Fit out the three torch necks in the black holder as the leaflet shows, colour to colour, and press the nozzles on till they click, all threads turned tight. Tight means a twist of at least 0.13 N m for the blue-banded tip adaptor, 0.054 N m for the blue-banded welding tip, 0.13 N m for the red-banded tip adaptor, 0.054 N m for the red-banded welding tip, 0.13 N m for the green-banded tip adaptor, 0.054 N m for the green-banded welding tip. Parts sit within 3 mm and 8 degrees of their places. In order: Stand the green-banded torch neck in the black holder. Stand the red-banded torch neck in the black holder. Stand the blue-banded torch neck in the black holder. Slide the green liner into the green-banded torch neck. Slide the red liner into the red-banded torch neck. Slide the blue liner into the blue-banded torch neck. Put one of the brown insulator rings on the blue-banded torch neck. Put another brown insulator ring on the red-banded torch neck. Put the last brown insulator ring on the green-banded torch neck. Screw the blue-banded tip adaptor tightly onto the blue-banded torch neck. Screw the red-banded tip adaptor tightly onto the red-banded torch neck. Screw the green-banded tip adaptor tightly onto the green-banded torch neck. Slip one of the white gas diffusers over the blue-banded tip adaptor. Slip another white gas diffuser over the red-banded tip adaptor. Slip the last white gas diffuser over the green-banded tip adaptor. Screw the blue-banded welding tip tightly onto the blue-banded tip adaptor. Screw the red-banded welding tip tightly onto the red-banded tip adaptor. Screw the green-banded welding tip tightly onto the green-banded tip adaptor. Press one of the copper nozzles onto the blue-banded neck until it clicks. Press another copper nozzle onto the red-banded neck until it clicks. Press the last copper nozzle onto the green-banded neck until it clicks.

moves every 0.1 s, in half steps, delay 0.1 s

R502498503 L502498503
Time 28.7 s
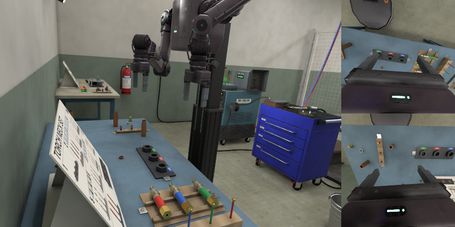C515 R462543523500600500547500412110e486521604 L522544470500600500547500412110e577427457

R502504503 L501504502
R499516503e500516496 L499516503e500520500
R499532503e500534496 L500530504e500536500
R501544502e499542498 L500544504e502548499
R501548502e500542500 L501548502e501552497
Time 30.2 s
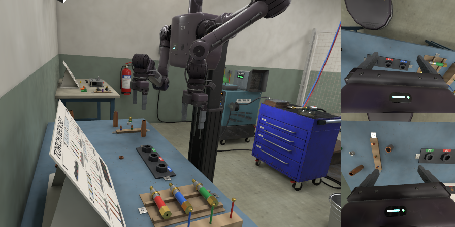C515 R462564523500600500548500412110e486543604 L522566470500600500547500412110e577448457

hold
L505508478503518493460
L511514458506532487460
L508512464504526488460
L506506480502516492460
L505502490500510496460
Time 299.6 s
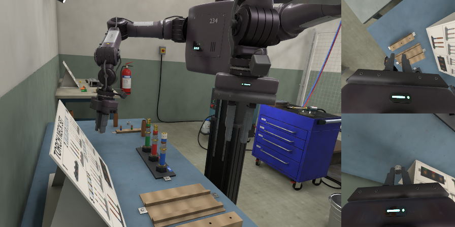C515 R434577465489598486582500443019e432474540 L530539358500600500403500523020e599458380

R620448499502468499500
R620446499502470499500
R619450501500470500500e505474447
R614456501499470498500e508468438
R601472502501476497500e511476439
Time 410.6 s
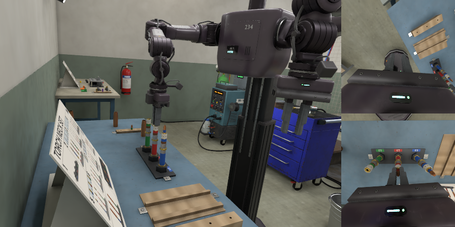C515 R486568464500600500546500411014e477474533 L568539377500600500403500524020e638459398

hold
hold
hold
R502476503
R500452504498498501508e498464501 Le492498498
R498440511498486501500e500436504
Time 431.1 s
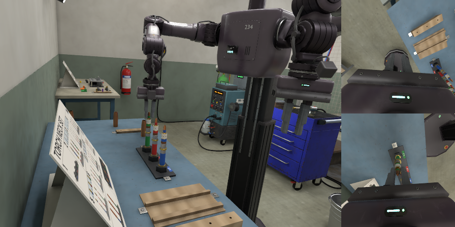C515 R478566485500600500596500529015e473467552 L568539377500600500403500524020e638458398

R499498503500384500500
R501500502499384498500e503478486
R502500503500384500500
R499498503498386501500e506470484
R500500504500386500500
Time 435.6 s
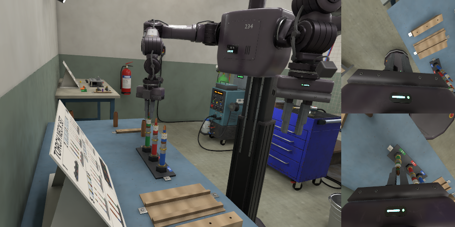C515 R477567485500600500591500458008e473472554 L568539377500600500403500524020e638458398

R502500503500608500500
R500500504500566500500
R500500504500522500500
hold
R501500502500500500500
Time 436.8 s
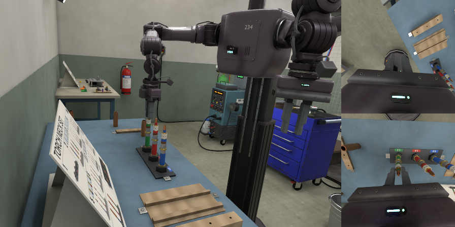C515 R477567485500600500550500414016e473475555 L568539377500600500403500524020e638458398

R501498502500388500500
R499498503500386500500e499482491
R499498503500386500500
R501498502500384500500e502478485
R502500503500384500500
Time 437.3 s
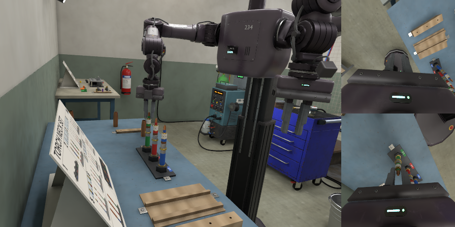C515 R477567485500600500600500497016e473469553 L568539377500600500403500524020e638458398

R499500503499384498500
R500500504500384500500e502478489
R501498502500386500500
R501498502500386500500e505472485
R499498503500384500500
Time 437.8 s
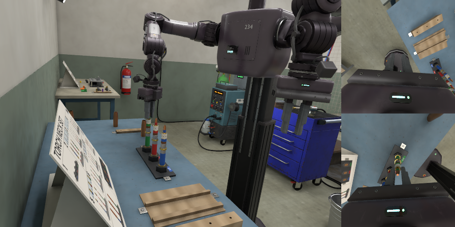C515 R477567485500600501547499588016e474463551 L568539377500600500403500524020e638458398

R500498504500384500500
R502498503499386498500
R499500503499386498500
R499498503498384501500e502494492
R501498502498384501500e499506498
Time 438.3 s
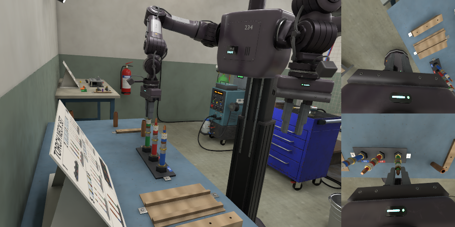C515 R477567485500600501443500582016e475457548 L568539377500600500403500524020e638458398

R500500504500384500500
R500500504500384500500e501500494
R501498502500384500500e499504498
R502498503500386500500e499506498
R499498503500386500500
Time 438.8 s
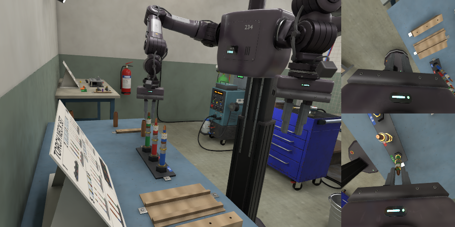C515 R477567485500600500401500484016e475456548 L568539377500600500403500524020e638458398

R499500503500384500500e501498494
R501498502500392500484
R502500503500434500500
R501498502500478500500
R500500504
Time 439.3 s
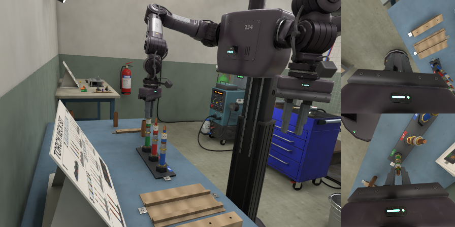C515 R477567485500600500455500411016e475455547 L568539377500600500403500524020e638458398

hold
hold
R500500504500508500500
R500500504500550500500
R500500504500594500500
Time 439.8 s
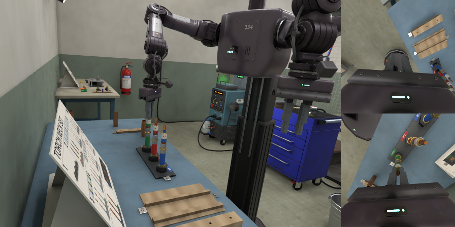C515 R477567485500600500454500411008e475455547 L568539377500600500403500524020e638458398

R500500504500612500500
R500500504500614500500
R500500504500614500500
R499500503500616500500
R501500502500616500500e499522498
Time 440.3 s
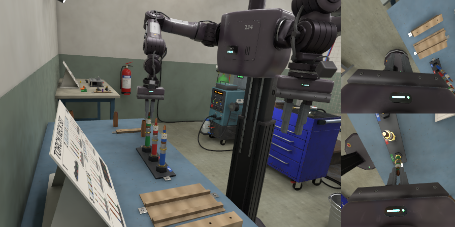C515 R477567485500600500400500492008e474462551 L568539377500600500403500524020e638458398

R501500502500614500500
R502500503500614500500
R500500504500616500500
R500500504500616500500
R501500502500616500500e498516497
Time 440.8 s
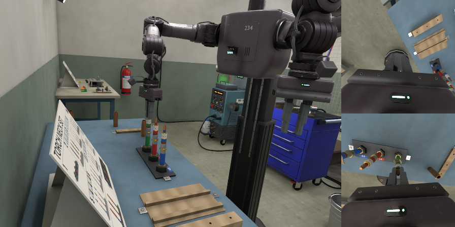C515 R477567485500600500448500586008e473469554 L568539377500600500403500524020e638459398

R501500502500616500500
R501500502500614500500e501508494 Le492494498
R500500504500614500500e500502496
R500500504500616500500e501500494 Le492498498
R500500504500616500500e500498493
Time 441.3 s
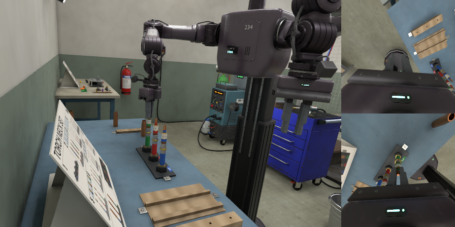C515 R477567485500600500553500585008e473472554 L568539377500600500403500524020e638458398

R501500502500616500500
R501500502500616500500e500502493
R500500504500616500500e500496493 Le494506499
R500500504500614500500
R501500502500614500500e500500493
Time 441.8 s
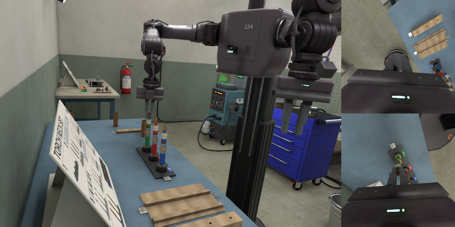C515 R477567485500600500598500479008e473473555 L568539377500600500403500524020e638458398

R501500502500616500500
R499500503500608500500e501508497
R500500504499566498500
R500500504500522500500
hold
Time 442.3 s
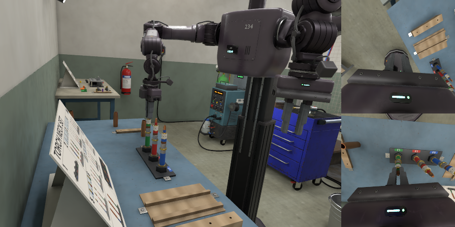C515 R477567485500600500550500413008e473473555 L568539377500600500403500524020e638458398

R499500503500500500500
R499500503500500500510
R501500502500500500508
hold
hold
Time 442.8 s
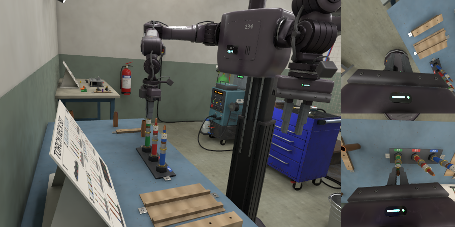C515 R477567485500600500548500412009e473473555 L568539377500600500403500524020e638458398

R500498504500492500500
R500498504500450500500
R500498504500406500500
R501498502500388500500e501480487
R501498502500386500500
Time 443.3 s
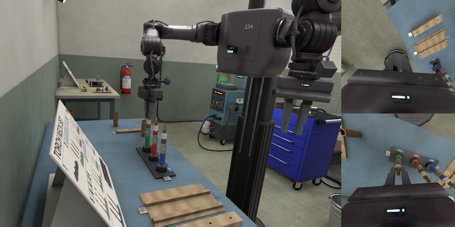C515 R477567485500600500577500436016e473472554 L568539377500600500403500524020e638458398

R501498502500386500500
R501498502499384498500e501476490
R499498503499384498500
R499500503498386501500
R502500503498384501500e505476485
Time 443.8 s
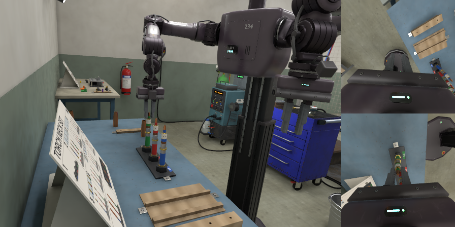C515 R477567485500600500592499540016e473466552 L568539377500600500403500524020e638458398

R502498503500384500500
R499498503500386500500
R499498503500384500500
R501498502500384500500e505474482
R499498503500386500500e503484486
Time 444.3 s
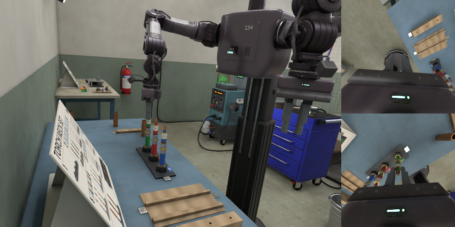C515 R477567485500600500505500600016e474460549 L568539377500600500403500524020e638459398

R500500504498386501500
R502500503500384500500e499506498
R501498502500384500500
R499500503499384498500e501502497
R499498503499384498500
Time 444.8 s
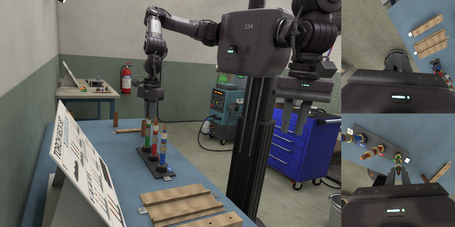C515 R478567485500600501413500549016e475457548 L568539377500600500403500524020e638458398

R502498503500384500500e499506498
R502498503498386501500
R500500504500386500500e501500497
R499500503500384500500e501502494
R499500503500392500484e500506496
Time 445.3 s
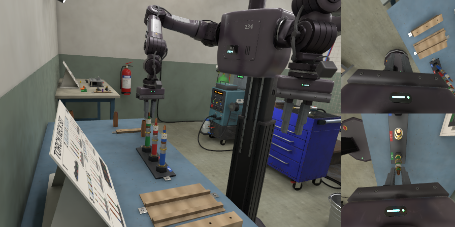C515 R477567485500600500417500444016e475456548 L568539377500600500403500524020e638458398

R501498502500434500500
R502498503500478500500
hold
hold
hold
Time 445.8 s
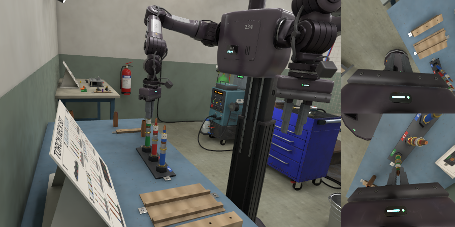C515 R477567485500600500456500410008e475457548 L568539377500600500403500524020e638458398

R500500504500508500500
R500500504500548500500
R499500503500592500500
R499500503500612500500
R500500504500616500500
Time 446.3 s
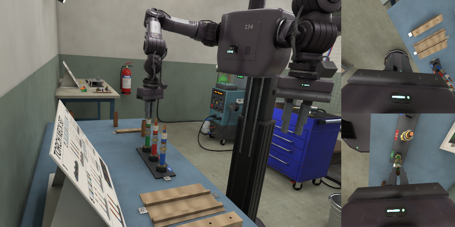C515 R477567485500600500420500440008e474459549 L568539377500600500403500524020e638458398

R500500504500616500500
R500500504500616500500
R502500503500616500500e498520504
R502500503500616500500
R501500502500614500500
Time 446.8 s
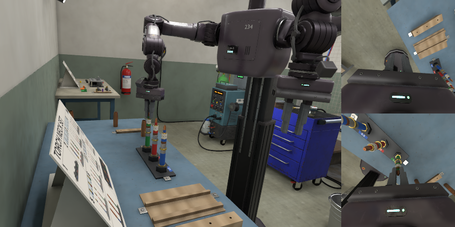C515 R477567485500600500411500546008e473466553 L568539377500600500403500524020e638458398

R499500503500614500500
R499500503500616500500e499520498
R502500503500616500500
R502500503500616500500e500506496
R500500504500616500500e500498493
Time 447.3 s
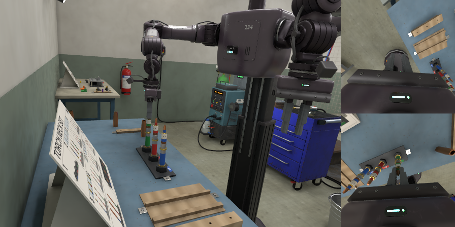C515 R477567485500600500501500600008e473472554 L568539377500600500403500524020e638458398

R500500504500614500500
R499500503500614500500e500502493
R501500502500616500500e500498488
R502500503500616500500e499496491
R502498503500616500500e501498497
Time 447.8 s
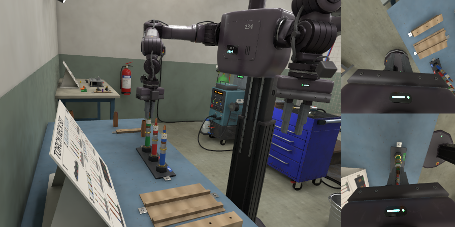C515 R477567485500600500590500544008e473472554 L568539377500600500403500524020e638458398

R500500504500616500500
R500500504500616500500e501500494 Le492498498
R502500503500616500500
R501500502500616500500e501510497
R499500503498608501500
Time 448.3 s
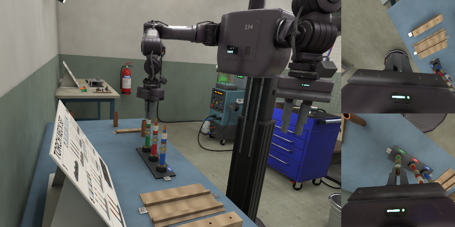C515 R478567485500600501579500439009e473473554 L569539377500600500403500524020e638458398

R499500503498568501500
hold
R499498503500504500500
hold
R501498502500500500510
R502498503500500500508
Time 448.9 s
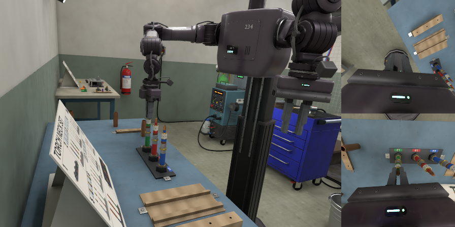C515 R477567485500600500548500412008e473475555 L568539377500600500403500524020e638458398

hold
hold
R499500503
R499500503
hold
hold
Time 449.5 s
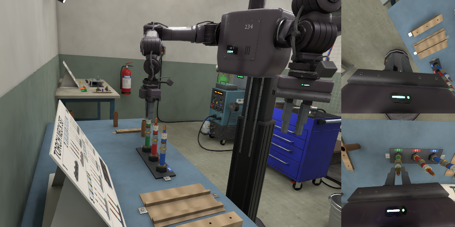C515 R477567485500600500548500412016e473475555 L568539377500600500403500524020e638458398

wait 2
R501476502e500478496
R500452504500498500532e499454498
R499440510500494500500e501442502
R499444524500490500500e503438517
R492466555500484500500e505452544
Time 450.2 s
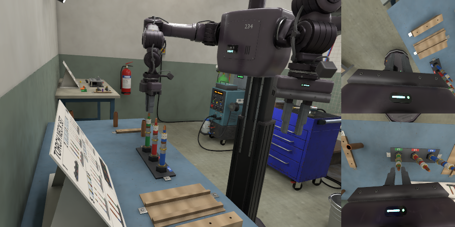C515 R477559486500600500550500413023e473466556 L568539377500600500403500524020e638458398

R485496585500478500500e505482568
R480524603500474500500
R481542612500472500500
R482552611502470499500
R483554608502470499500
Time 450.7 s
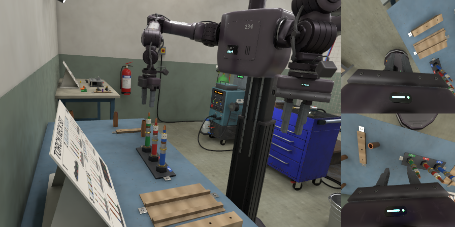C515 R473560508500600500567500426048e476463577 L568539377500600500403500524020e638458398

R484556598500472500500
R486558590500474500500
R488554571500478500500e522526545
R493548549500482500500e517524527
R496536527500488500500
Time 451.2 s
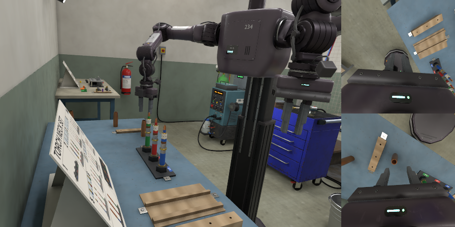C515 R469575534501600500584500446048e483470597 L568539377500600500403500524020e638458398

R499524510501494502500
R501512502
R503504501498498501500
hold
R502498503500500500500
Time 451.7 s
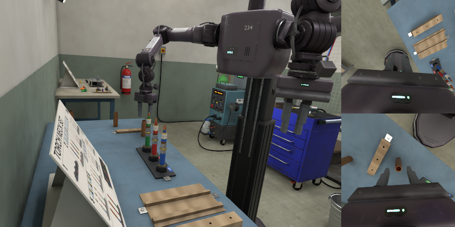C515 R469582537500600500587500452048e484472598 L568539377500600500403500524020e638458398

hold
hold
hold
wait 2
R502498499
hold
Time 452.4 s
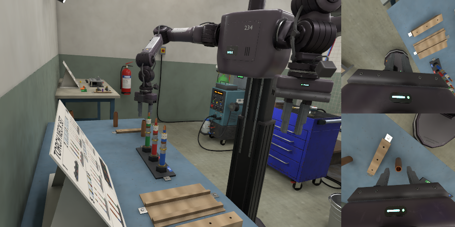C515 R469582537500600500587500452048e484472598 L568539377500600500403500524020e638458398

hold
hold
R501520497
R498540494
R500548496
R502548499
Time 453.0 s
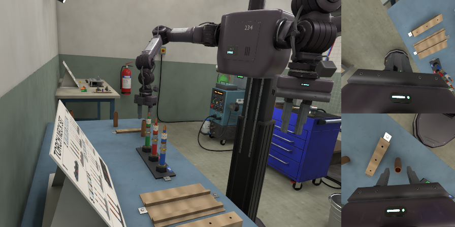C515 R468586536500600500587500451048e483474595 L568539377500600500403500524020e638458398

R501548502e493524481
R501548502e493528478
R502548503
R501546502
R501538502
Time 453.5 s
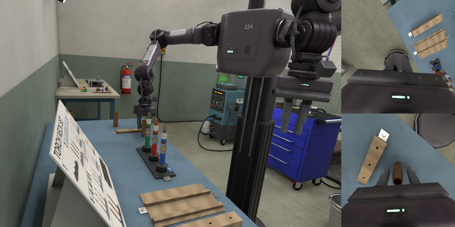C515 R468600536500600500587500452048e480480589 L568539377500600500403500524020e638458398

R502528499500500500460
R502514499500500500460
R501504502498500501460
hold
R502500503500500500460
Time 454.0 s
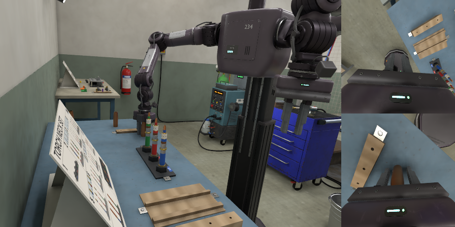C515 R468607535500600500587500452040e480483586 L568539377500600500403500524020e638458398

hold
hold
hold
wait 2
R504474500500498500500
R509444492500492500500
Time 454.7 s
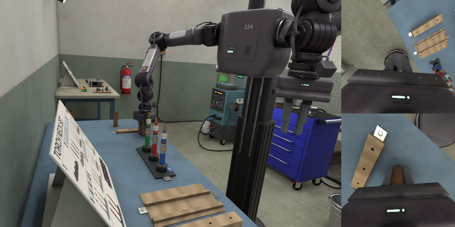C515 R469606536500600500588500452026e480483587 L568539377500600500403500524020e638458398

R522422467500486500500
R540412444502480499500e488472481
R553414424502478499500e479474456
R560424412500476500500e476480437
R562432407500476500500
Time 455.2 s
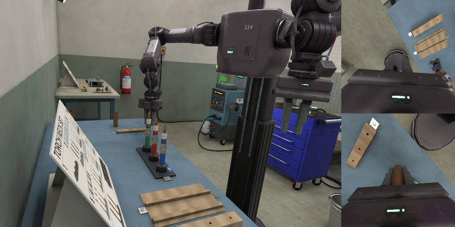C515 R478585521500600500594500467026e478476586 L568539377500600500403500524020e638458398

R560436405500476500500
R556436401500476500500
R546436397500476500500
R537436394500476500500e498468388
R530436391500476500500e509444380
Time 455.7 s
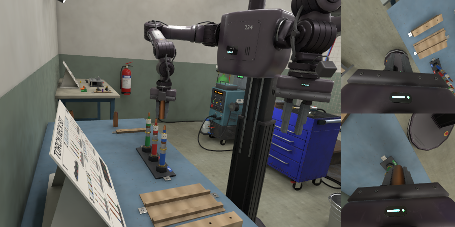C515 R492567493500600500599500489026e473472562 L568539377500600500403500524020e638458398

R520436390500476500500e522428385
R510438389500476500500e531442395
R503440389499478498500e543444399
R501448393499478498500e550452404
R497464402498480501500e549480412
